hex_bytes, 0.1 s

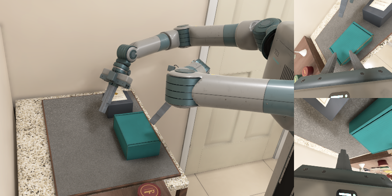R -120 769 1137, -33 76 -57, 84 -5 -54, 0. L 93 756 1075, -58 79 -19, 21 37 90, 52. Base. Camera 901, 4 52 85, 100 -8 0

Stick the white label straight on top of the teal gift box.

80E70A77A86075F90EFFF8567BD7CB7DF7A96D8988800800800
